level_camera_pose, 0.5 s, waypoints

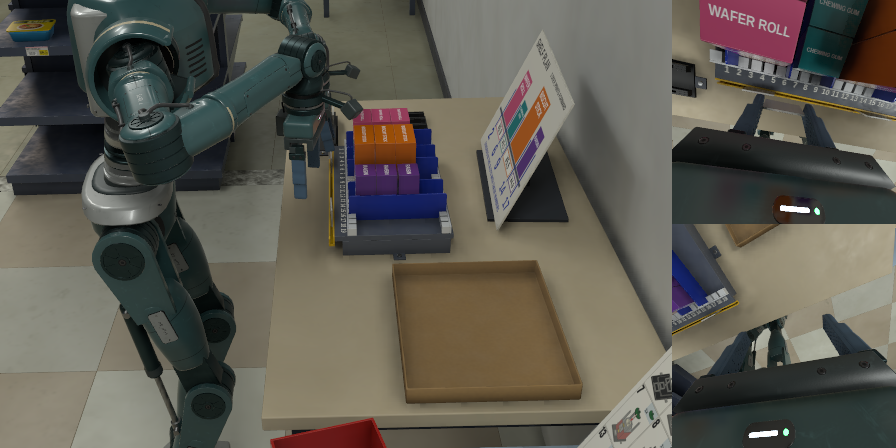R -66 695 1329, 0 100 0, -17 0 -99, 102. L -36 828 1747, 20 98 0, 0 0 -100, 54. Base. Camera 1797, -1 51 86, 100 3 0
R484674582500600500483500401102 L491707687520598500500500400054 B500500500

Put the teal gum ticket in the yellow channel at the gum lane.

L492714680521598500500500400051
